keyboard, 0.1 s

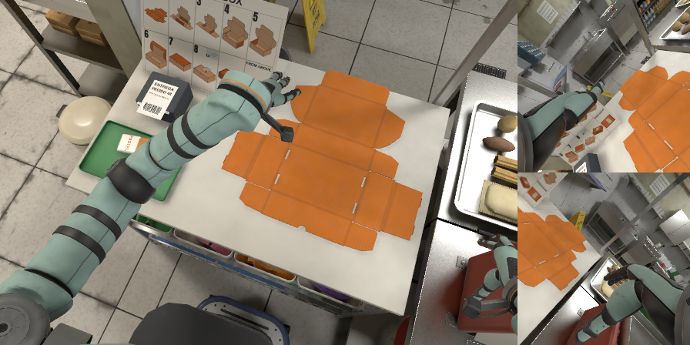R 373 673 91, 0 100 0, 36 0 93, 81, tips 13 -10 103, 18 89 104, 3 89 105. L 10 642 387, 0 100 0, -35 0 -94, 26, tips 52 -83 65, 22 -117 86, 3 -125 89. Base. Camera 978, -2 93 38, 100 2 0

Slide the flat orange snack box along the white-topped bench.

L> x21 thumb -5 9 4 index -3 26 10 middle 0 33 4
